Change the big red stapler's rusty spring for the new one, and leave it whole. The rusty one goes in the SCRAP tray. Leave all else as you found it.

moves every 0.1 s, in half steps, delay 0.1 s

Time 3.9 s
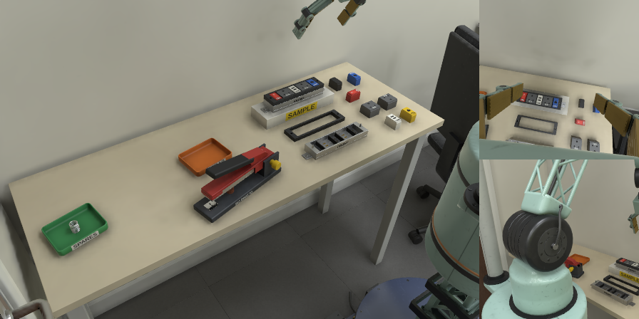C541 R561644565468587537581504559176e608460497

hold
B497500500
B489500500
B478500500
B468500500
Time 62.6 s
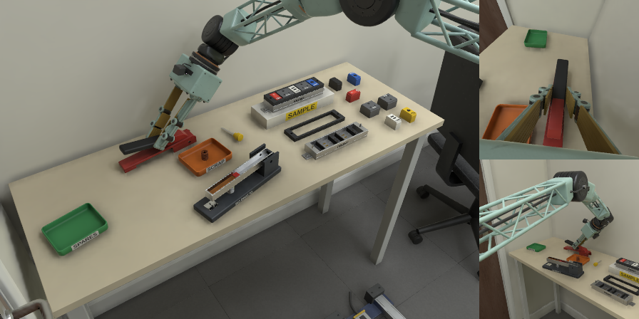C541 R441694494445573460441500581035e568576462

R528442484500498500500
R546444472501494502500
R563452461501492502500
R575460454500492500500
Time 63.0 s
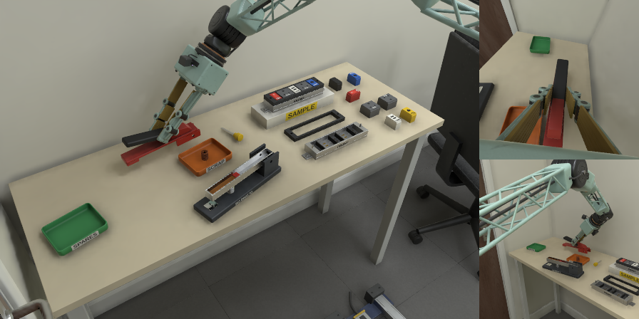C541 R447684491443572460441498581035e571559460

R581468449500490500500
R583472448498488501500
R583474448498488501500
R580478447498488501500
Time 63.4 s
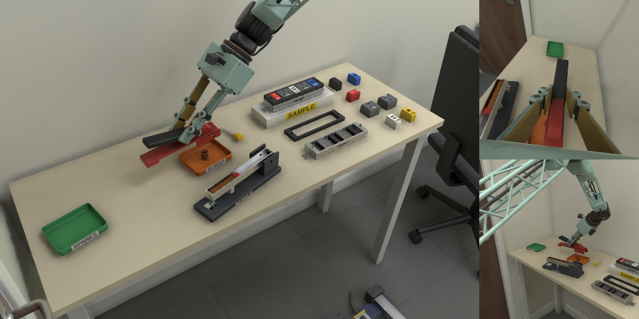C541 R464677480442571460438494578035e578536458

R582480446498486501500
R582484446497488499500
R583486448497488499500
R581488449498488501500
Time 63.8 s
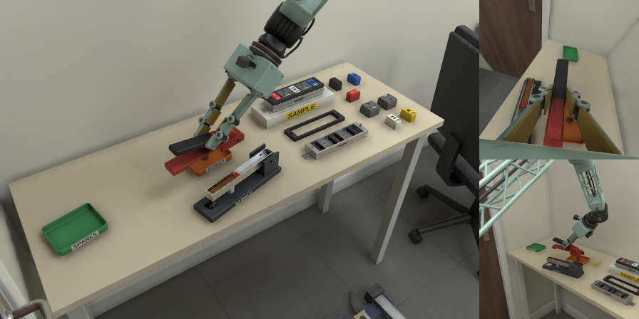C541 R480673470442569457434491575035e585522456

R573492455498488501500
R562500460498490501500
R542506473
R522512486497494499500
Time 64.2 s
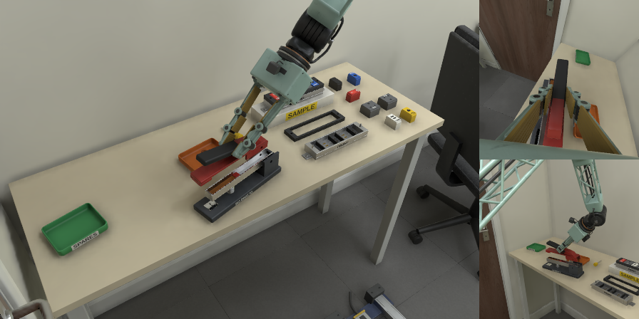C541 R499672458443568454430489571035e591513455

R508510495
hold
hold
hold
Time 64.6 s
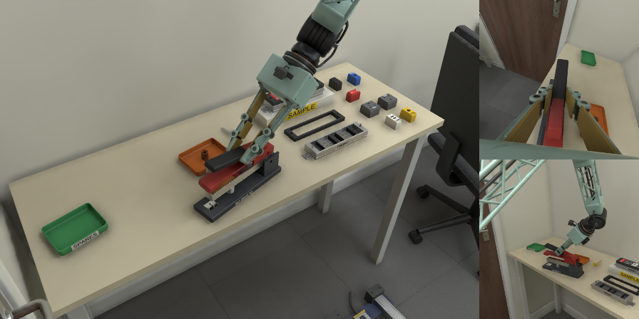C541 R502673456444568452428490569035e591514456

hold
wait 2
R498504501
R499510503
R500510500
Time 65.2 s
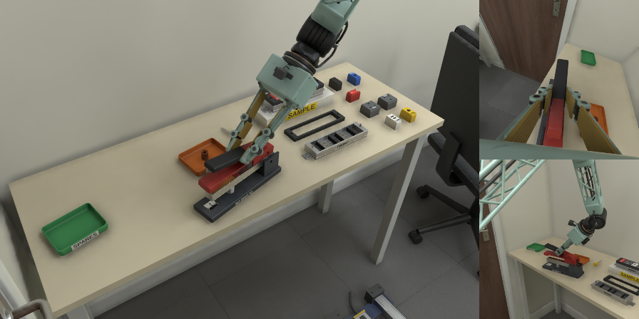C541 R501674456444568452428490569035e591514456

R502502499
R503498498
R503498498
R502502499
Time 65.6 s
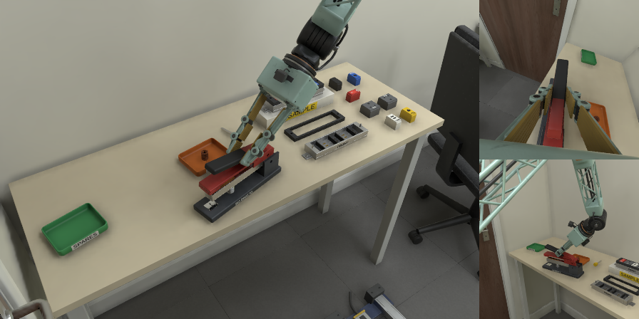C541 R502675456444568452428490569035e591515456

R500506500
hold
R499502503
R496504505495500496500
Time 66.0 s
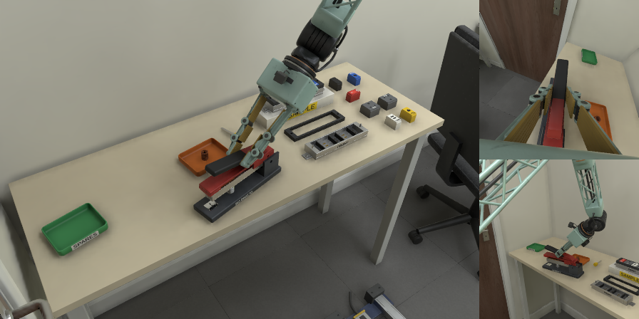C541 R502676456444568452428490569035e590516456

R493510507489500490500
R495516508489500490500
R497518507494502494500
R501512504
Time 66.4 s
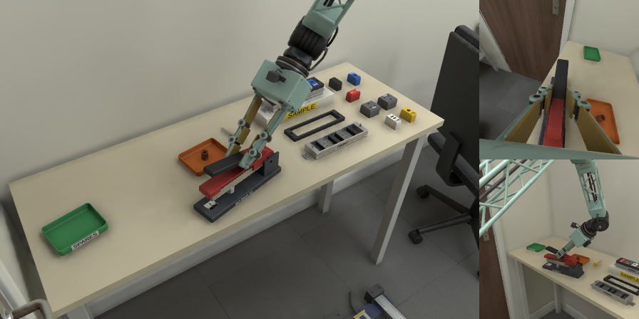C541 R501679458449568447428500569035e589521458

R504506502
R505504504
R505506504
R505508504
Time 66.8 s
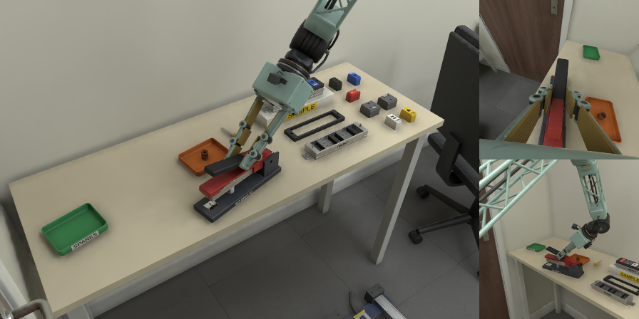C541 R501680458448567448429499570036e589523460

R505510504
hold
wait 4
R499504498
R498498497
